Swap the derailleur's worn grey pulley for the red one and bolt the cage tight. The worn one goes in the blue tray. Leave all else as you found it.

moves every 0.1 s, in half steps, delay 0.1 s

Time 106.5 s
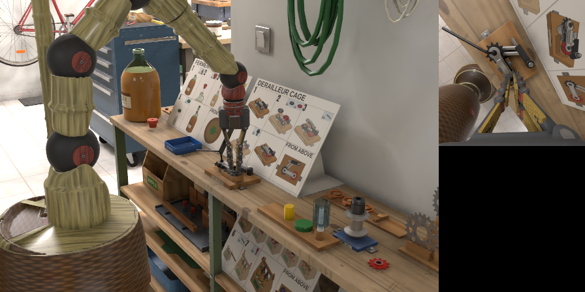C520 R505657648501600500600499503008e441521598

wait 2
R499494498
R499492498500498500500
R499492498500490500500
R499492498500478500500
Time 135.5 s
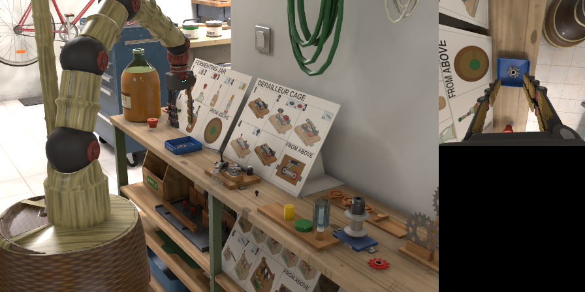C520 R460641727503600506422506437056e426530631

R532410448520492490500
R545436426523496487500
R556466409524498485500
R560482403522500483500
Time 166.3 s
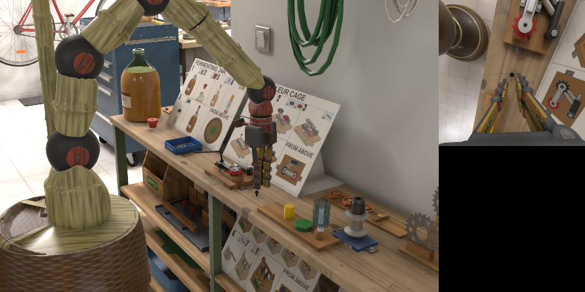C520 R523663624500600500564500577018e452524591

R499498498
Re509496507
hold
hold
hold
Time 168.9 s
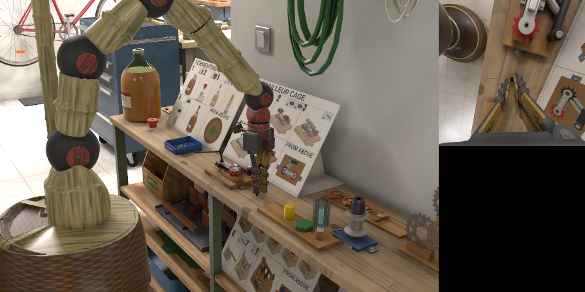C520 R522668625500600500565500576007e454525593

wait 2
R499494498
R499488498
R499482498
R499476498
R497470499
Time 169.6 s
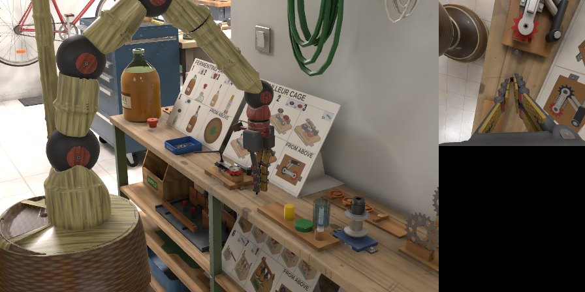C520 R522665625501600500565500576007e452524592

R496460501
R491442510500498500500
R483428523500496500500
R469436550500490500500
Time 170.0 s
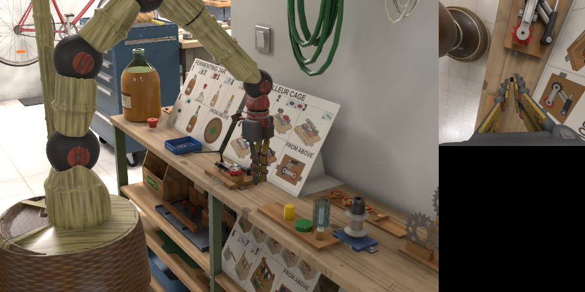C520 R521655628501600500564499577007e446520591

R458458571498484501500
R452482582499482503500
R456496576501484502500
R466510553503488501500
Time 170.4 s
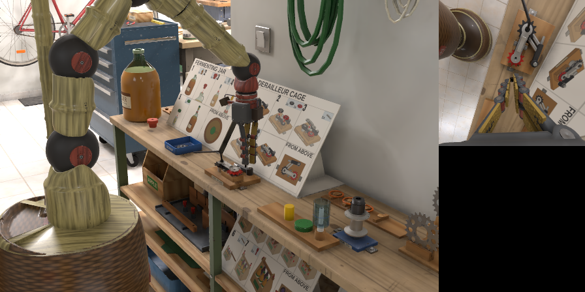C520 R512650643501600499555501583007e442519595

R480516527
R492512507503498501500
hold
R499498498
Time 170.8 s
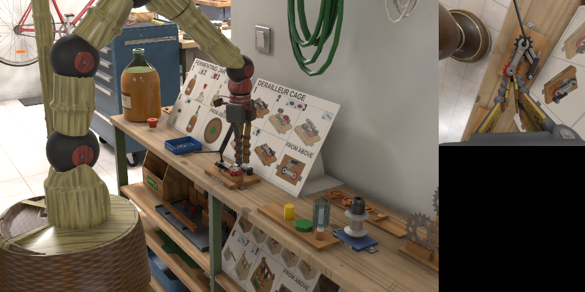C520 R510653646500600500553500585007e442520597

hold
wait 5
R497496499
R494498500
R491500503
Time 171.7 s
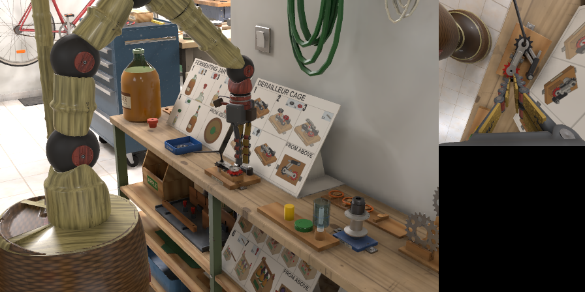C520 R510653647500600500553500585007e442520597

R489502504
R489502504
R488502502
R490500502
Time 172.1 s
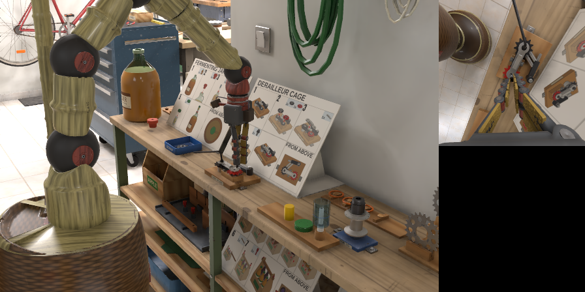C520 R508654648500600500553500585007e441520598

R491500503
R493500503
R494504500
hold
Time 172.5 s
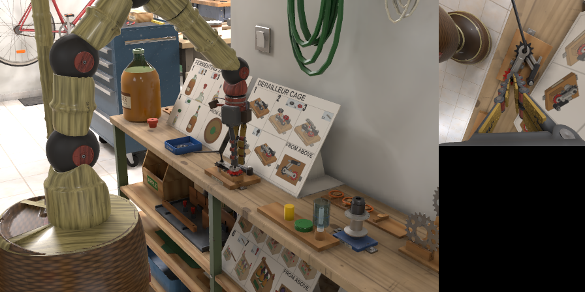C520 R506655649500600500553500585007e441520598

R499502498
R499500498
hold
R499498498
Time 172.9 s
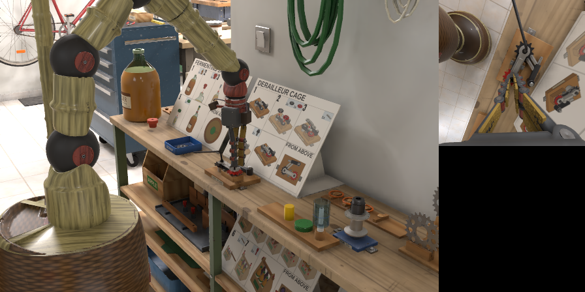C520 R506656649500600500553500585007e441520599

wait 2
R498496501
hold
R496496500
R497496497
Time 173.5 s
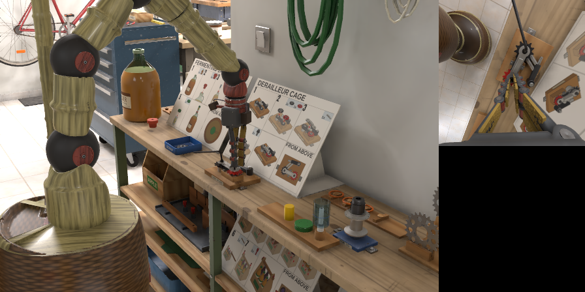C520 R506656649500600499553500585007e441520599

hold
R499498496
R500498496
hold
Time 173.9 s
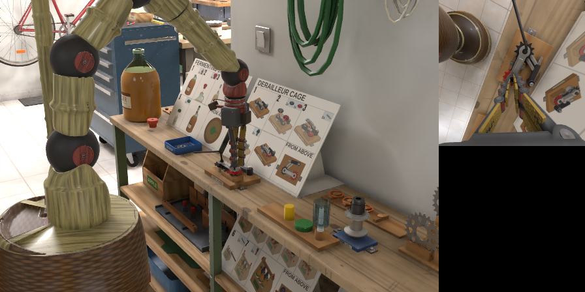C520 R506656648500600500553500585007e441520599

R499496498
R497498499
R497500499
R497502499
R499502498
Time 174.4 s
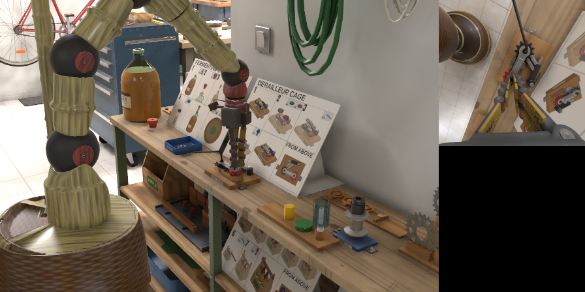C520 R506656649500600500553500585007e442521599

hold
hold
R497498499
hold
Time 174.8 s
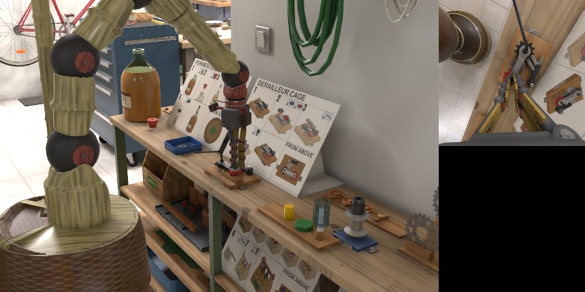C520 R506657649500600500553500585007e442521599

hold
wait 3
R499498498
R499498498500510500500
R497498497500522500500
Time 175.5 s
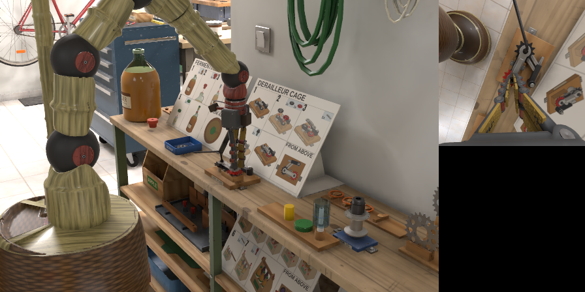C520 R506657648500600500553500585007e442521599

R497498497502538499500
R497498497502552499500
R496498495500564500500
R494498496500572500500
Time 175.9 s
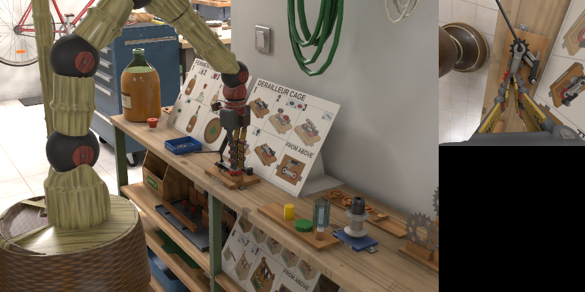C520 R506657648500600500575500566007e442521599

R494498496500576500500
R494498496502576499500
R494498496502574499500
R492498496500574500500
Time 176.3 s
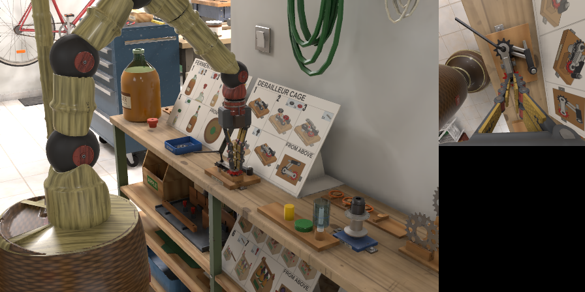C520 R505657648500600500598500520007e441520598

R493498498500576500500
R493498498500574500500
R493498498500568500500
R493498498500560500500
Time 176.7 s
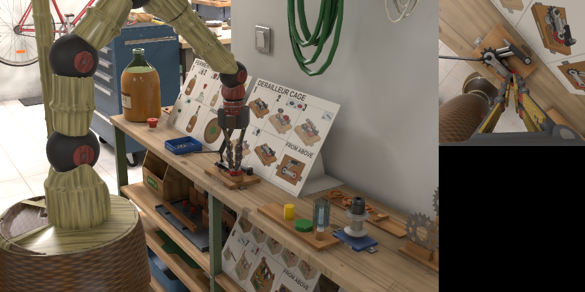C520 R505657648500600500595500469007e441520598

R493498498500548500500
R495498498501534502500
R495494498501518502500
R495492498
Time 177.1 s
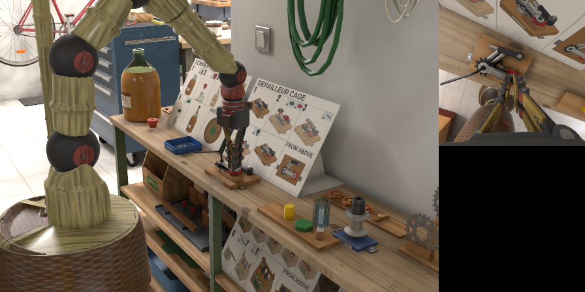C520 R504657648500600499581500442007e441520598

hold
R495490498
hold
hold
hold
